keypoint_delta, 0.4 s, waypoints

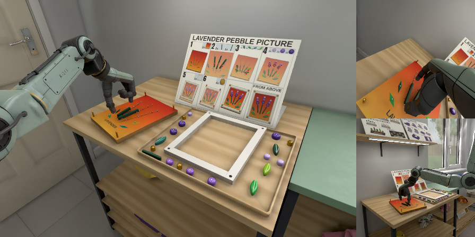R -238 351 707, 0 100 0, 53 0 85, 49, tips 19 10 149, 19 103 150, 8 52 90, -14 48 80. Base. Camera 416, -3 52 85, 100 6 0

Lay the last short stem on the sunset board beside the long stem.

R513488473503499522495499481t500514500i500487500m500500500r500500499 B500500500
